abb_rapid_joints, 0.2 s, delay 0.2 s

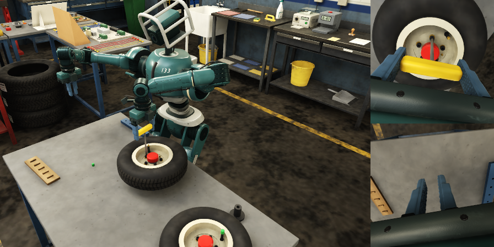R joints 93 64 -70 106 -82 111 135, 419 -322 243, 0 1 -100, -100 3 0, 20. L joints 135 44 -127 106 -61 79 141, 432 214 228, 0 -1 -100, -100 -3 0, 84. Torso joints 409. Base. Camera 1142 1002 922, -66 -53 -53, -63 78 1
T_ROB_R: MoveAbsJ [93.4,64.1,-70.4,105.5,-81.9,110.8,134.8], vmax, fine, tool0;
T_ROB_R: g_MoveTo 19.6;
T_ROB_L: MoveAbsJ [134.6,43.7,-126.8,106.4,-60.7,79.0,141.1], vmax, fine, tool0;
T_ROB_L: g_MoveTo 84.2;
Set_torso [408.9];
Set_base [0.0,0.0,0.0];

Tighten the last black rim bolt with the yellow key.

T_ROB_L: MoveAbsJ [130.7,45.1,-123.0,106.6,-63.5,81.0,116.3], vmax, fine, tool0;
T_ROB_L: g_MoveTo 74.9;
Set_base [-0.1,0.0,0.0];
